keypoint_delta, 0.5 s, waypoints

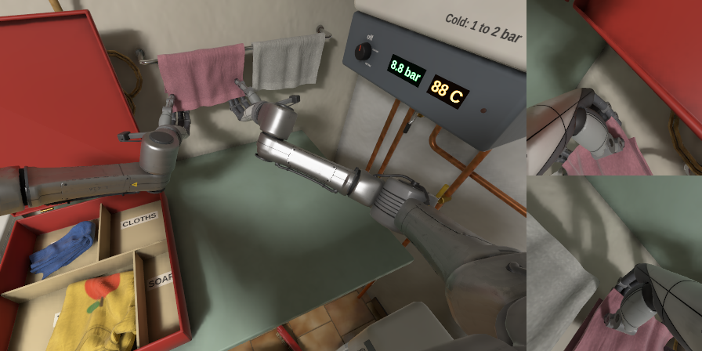R -79 353 715, -52 -42 74, -24 91 34, 19, tips 15 31 134, 25 67 136, 7 67 135, -11 67 132. L -260 365 642, -5 -42 91, 2 -91 -42, 19, tips 15 -32 134, 25 -66 136, 6 -67 135, -11 -67 132. Base. Head -12 46. Camera 647, 0 72 69, 100 0 0

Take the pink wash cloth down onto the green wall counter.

R499506502495515506503487495t502508501i500490500m500491500r500490500 L500506502500514506501486493t502492501i500509500m500509500r500510500 B500500500
